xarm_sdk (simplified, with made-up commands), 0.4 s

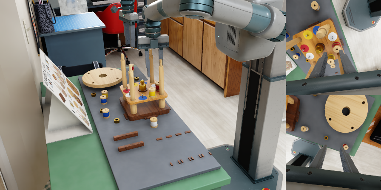R 516 -313 214, 0 0 -100, 21 -98 0, 45. L 509 45 184, 4 13 -99, -97 26 0, 41. Base. Camera 917 1204 749, -25 -84 -48, -95 31 -5
right.set_servo_cartesian([516.3, -313.1, 213.6, 179.9, -0.2, 12.3])
right.set_gripper_position(298)
left.set_servo_cartesian([509.5, 45.2, 184.4, -180.0, 7.9, -104.9])
left.set_gripper_position(274)
base.move(0.0, 0.0, 0.0)

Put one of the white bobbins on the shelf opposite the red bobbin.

right.set_servo_cartesian([517.1, -313.5, 213.3, 179.9, -0.2, 12.3])
left.set_servo_cartesian([566.5, 105.2, 186.1, -180.1, 8.2, -96.4])
left.set_gripper_position(273)
base.move(0.0, 0.1, 0.0)
